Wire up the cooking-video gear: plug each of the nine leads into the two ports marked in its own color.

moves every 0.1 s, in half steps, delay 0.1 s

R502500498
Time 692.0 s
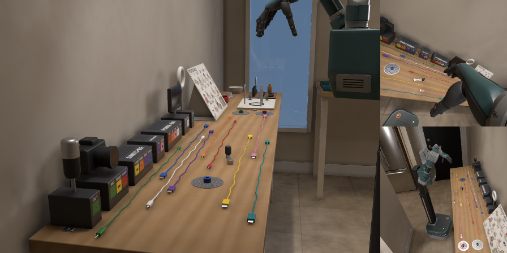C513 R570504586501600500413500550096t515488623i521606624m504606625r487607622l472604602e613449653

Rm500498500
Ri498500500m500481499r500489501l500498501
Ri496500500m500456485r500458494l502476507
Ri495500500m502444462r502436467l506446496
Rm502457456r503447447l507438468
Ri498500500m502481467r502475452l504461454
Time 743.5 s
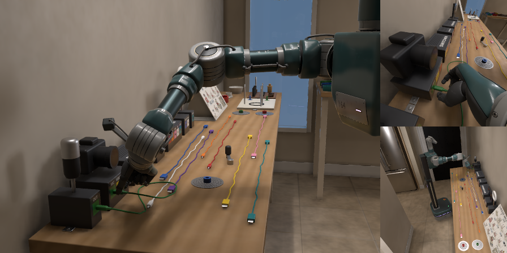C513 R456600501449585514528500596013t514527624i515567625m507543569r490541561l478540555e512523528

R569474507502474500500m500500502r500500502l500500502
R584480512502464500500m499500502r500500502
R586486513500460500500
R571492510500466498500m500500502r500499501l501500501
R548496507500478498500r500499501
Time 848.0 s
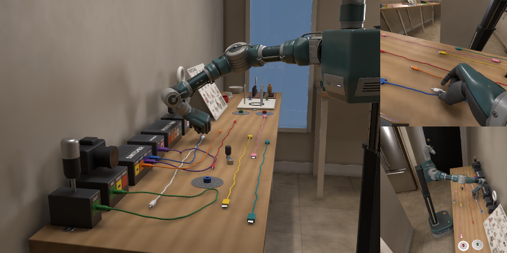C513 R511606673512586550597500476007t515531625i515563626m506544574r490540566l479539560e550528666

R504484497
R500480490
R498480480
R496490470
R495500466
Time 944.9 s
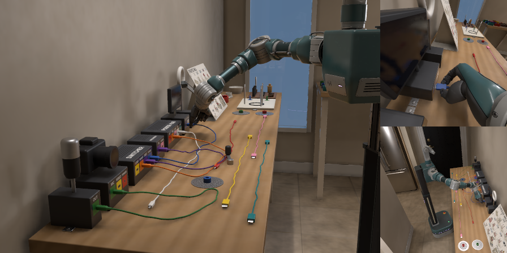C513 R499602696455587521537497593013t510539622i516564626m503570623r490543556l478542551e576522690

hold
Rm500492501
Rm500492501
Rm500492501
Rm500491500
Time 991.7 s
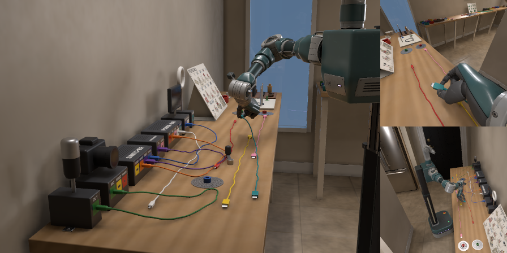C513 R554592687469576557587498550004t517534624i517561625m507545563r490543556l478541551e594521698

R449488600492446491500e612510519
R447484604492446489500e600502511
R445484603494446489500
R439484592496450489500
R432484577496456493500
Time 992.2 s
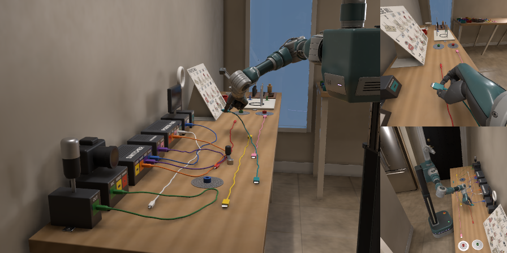C513 R540590711454582534557498582004t517534624i517561625m507545563r490543556l478541551e618523702

R422484560499464496500
R420488549500472498500
R423498536502476500500
R432510528500480502500
R451528518500486502500
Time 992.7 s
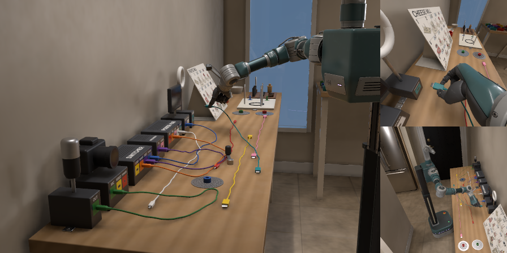C513 R521587726451585519531497595004t517534624i517561625m507545563r490543556l478541551e615522702

R470544512500492502500
R487554505
R496552501500498500500
R502540498t503521492i503478491m500500499l500501499
R504526497t502513496i501486495r500501499
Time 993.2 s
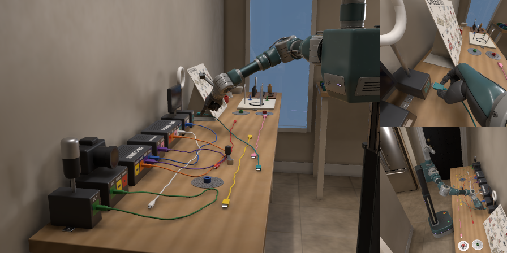C513 R513598729449585515524497597004t517534624i517561625m507545563r490543556l478541551e606522701

R502512498t502512496i499487495
Rt503512496i495486494
Ri499487495
hold
hold
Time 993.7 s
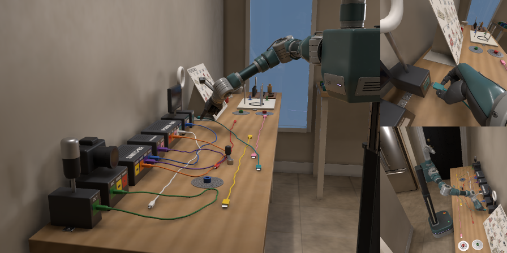C513 R513602729449585515524497597005t518533624i516560625m507545562r490544555l478542550e604522700

hold
hold
R504496497
hold
Rt499513496i502488496
hold
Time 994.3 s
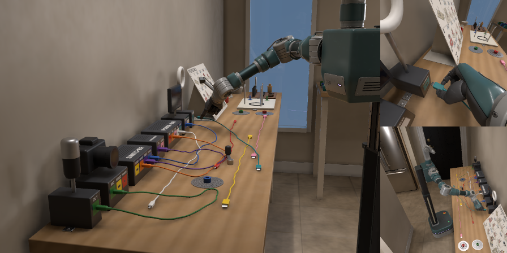C513 R513601729449585515524497597005t519533624i516561625m507545562r490544555l478542550e605522701

hold
R498498500501494496500t500515495i502485495
R492498502502486489500t500516495
R488498502502482487500
R490498502502484487500
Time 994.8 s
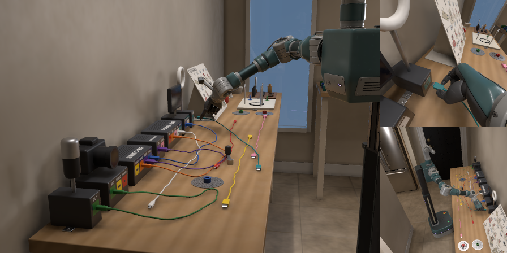C513 R512602729452587513518495598005t518533624i515561625m507545562r490544555l478542550e604522700

R496498501500490492500i503484494
R500498498
R502498498500498500500
hold
hold
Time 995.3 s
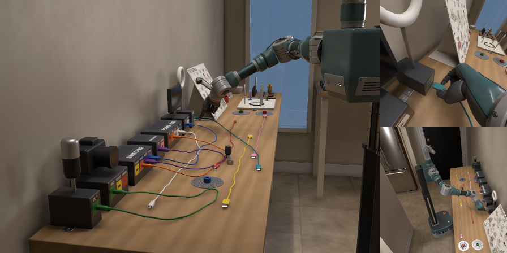C513 R511602730456589510511495599005t518533624i516561625m507545562r490544555l478542550e604522700

R500498500
R498498500
R494498501
R492496502
R494496501
R496498499
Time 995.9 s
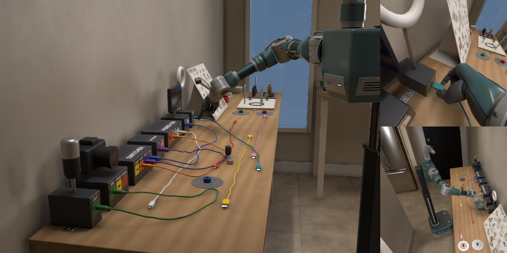C513 R510602730456589510511495599005t517533624i516561625m507545562r490544555l478542550e602522700

R495498497t501520493i503481492
R493498495t502523491i504477490
Rt503527489i505474488
Rt504530487i506471486
Rt504533484i506468483
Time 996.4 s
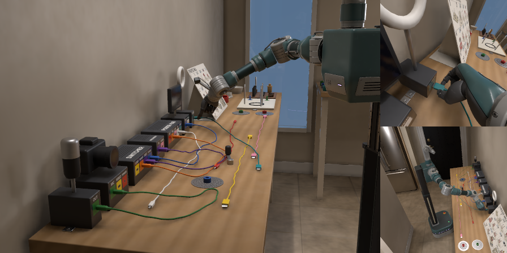C513 R509602731456589510511494599004t516534624i516560625m507545562r490544555l478542550e601522700

Rt504535483i507467482
hold
R494498491500502502500
R489500486500508502500
R487500486500510500500
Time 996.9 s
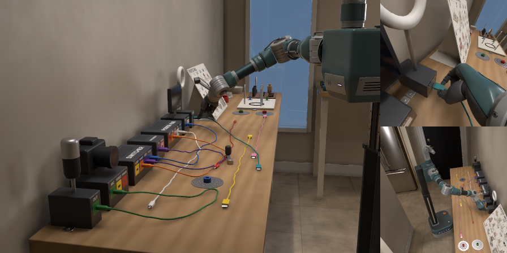C513 R509601730456589510512494599004t516534624i516560625m507545562r490544555l478542550e601522700

R487500494500508500500
R485498499
R487498496
R486498493t507533484
R486500493
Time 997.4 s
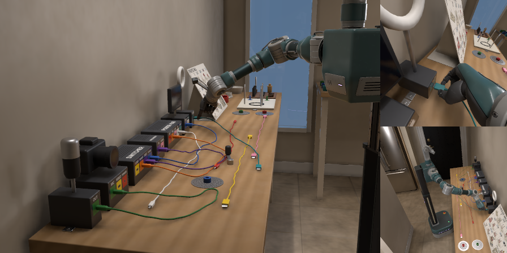C513 R508602730457589513518494598003t514535624i516561625m507545562r490544555l478542550e598523699

hold
hold
R488500490
R489500488500496502500
R488500492
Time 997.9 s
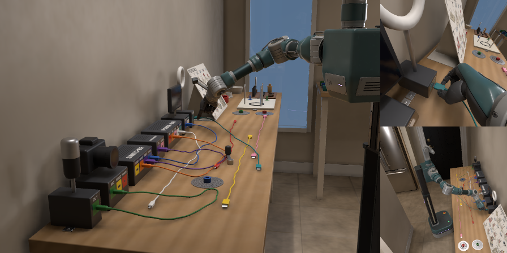C513 R508602730457589514518494598003t515535624i516561625m507545562r490544555l478542550e598523699

R485498499498498502500
R483498497
R482498493
R484500491500498500500
hold
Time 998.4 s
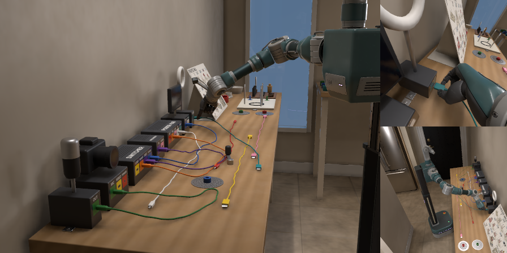C513 R508601730457589513518494598003t515535624i516561625m507545562r490544555l478542550e598523699

R484500493
hold
hold
R488500490500502502500
R492500489501504504500
R492502491502498508500
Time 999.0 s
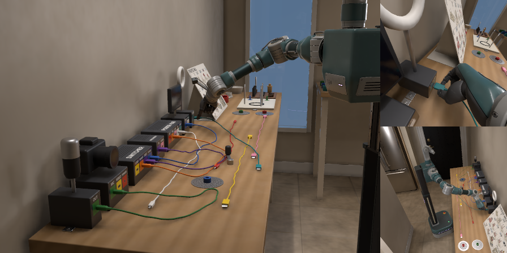C513 R508602730457589514520494598003t516535624i516561625m507545562r490544555l478542550e598523699

R493502495502490510500
R489498496501484504500
R485496497497486495500
R483494495496498489500
R480494492498508490500
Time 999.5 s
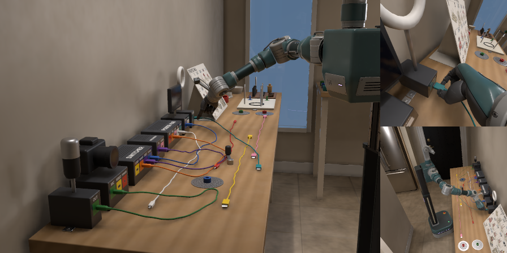C513 R508602730456589511513494599004t516534624i516560625m507545562r490544555l478542550e600523700

R480498490500510498500
R482502491501506506500
R484502493502502508500
hold
hold
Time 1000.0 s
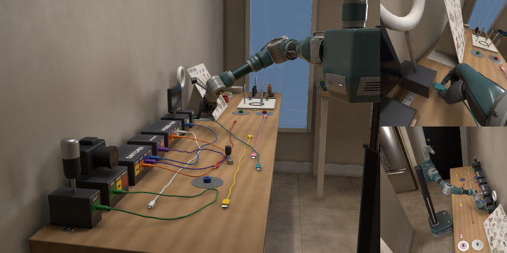C513 R508601730458589515521494598003t515535624i516561625m507545562r490544555l478542550e597523699

R488502492498500502500
R492502491499502504500t507533484
R493504493502496508500
R491504496504490509500
R489500498501486504500
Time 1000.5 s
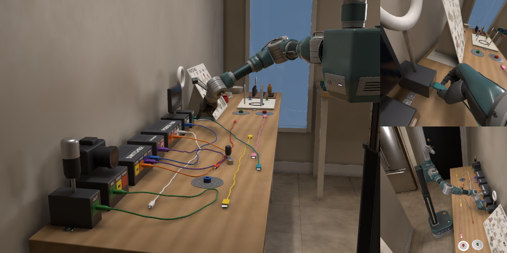C513 R508602729455588515520494598004t517534624i516560625m507545562r490544555l478542550e597523699

R485496499499486494500
R481494498496496489500
R480496492496508491500
R480498492500512498500
R480502492501508506500
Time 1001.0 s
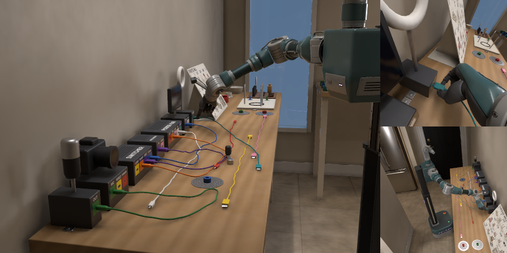C513 R508601730460591513519495598004t517534624i516561625m507545562r490544555l478542550e597523699

R482502493502502508500
hold
hold
R483504497t506535482i508465481
hold
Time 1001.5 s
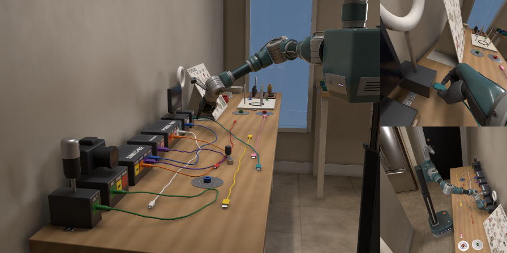C513 R508601730458589515522494597003t516534624i516561625m507545562r490544555l478542550e596523699

R483504497500502502500i508465480
R481502496500504502500
R478500494
Rt505536481i507465481
hold
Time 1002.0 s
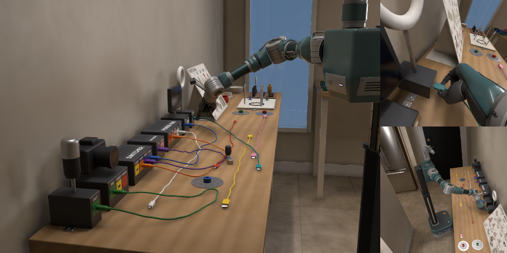C513 R508602730458589516525494597003t515535624i516561625m507545562r490544555l478542550e595523698

hold
hold
hold
hold
R482500491496500503500
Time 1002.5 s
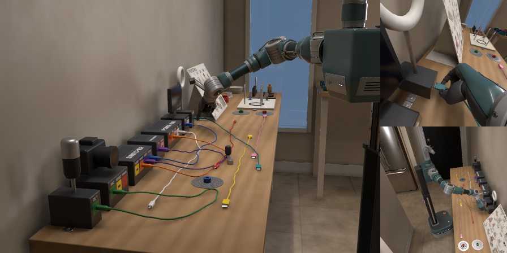C513 R507602730458589516525494597002t512537623i515562625m507545562r490544555l478542550e594523698

R478500490495504503500
R476500491493504504500
R474500491493504504500t510533483
R476500491t509533483i508462480
hold
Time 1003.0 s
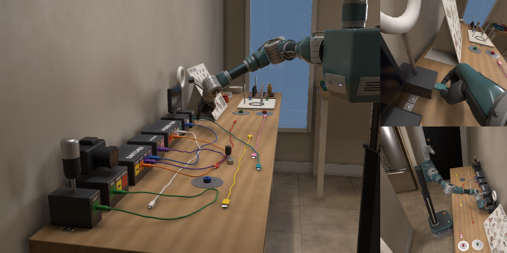C513 R506602730458590515530499595001t509538622i515563625m507545562r490544555l478542550e593523698

hold
hold
hold
R479500488498498502500
R477500486498500502500
R476500484498502502500
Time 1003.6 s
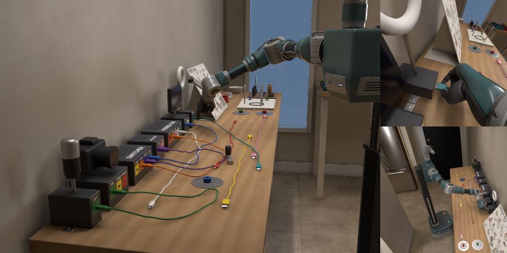C513 R506602730458590515531499595000t507539621i515564625m507545562r490544555l478542550e592523698

R476500484498502502500
R475502485498502502500e474496493
R475502485498502502500
hold
R477500486
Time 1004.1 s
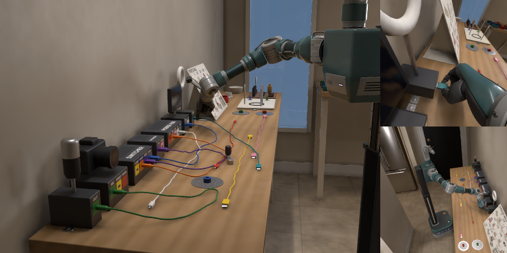C513 R505602729459590517536499593000t507542621i515567626m507545562r490544555l478542550e590523697

hold
hold
R477500488498498502500t513531483i509455476
R475500489t513532482i510454475
R473500487500500502500
hold
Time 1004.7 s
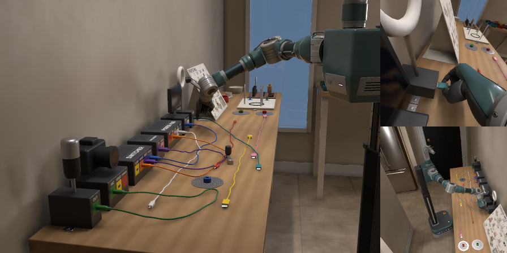C513 R505602729459590517537499593000t506544620i514568626m507545562r490544555l478542550e589523696

R479502488498498502500
hold
hold
R479500488
R478500484
hold
